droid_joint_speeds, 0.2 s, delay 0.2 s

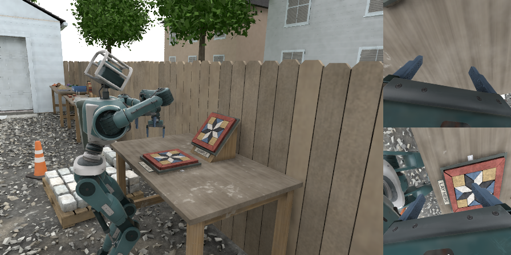R joints 115 -1 -88 105 -65 84 0, 270 90 236, -1 1 -100, 97 25 -1, 110. L joints 105 74 -111 120 -89 82 -63, 377 323 102, 0 -1 -100, -95 30 0, 110. Torso joints 375. Base. Camera 41 -1565 623, 31 92 -23, 95 -31 3

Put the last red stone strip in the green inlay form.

done
